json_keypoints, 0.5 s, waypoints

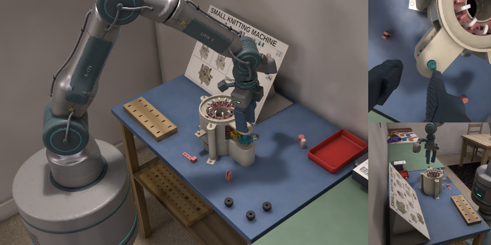R 512 -223 181, 10 5 -99, 92 37 11, 36. Base. Camera -309 -1098 1160, 43 64 -63, 79 -61 -8
{"arm": {"points": [499.5, -228.9, 300.5, 486.3, -233.5, 178.1, 537.7, -213.0, 184.5]}, "base": [0.0, 0.0, 0.000]}

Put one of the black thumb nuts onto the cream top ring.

{"arm": {"points": [450.8, -333.7, 240.0, 448.1, -342.4, 117.1, 461.6, -289.1, 125.7]}, "base": [0.0, 0.3, 0.000]}
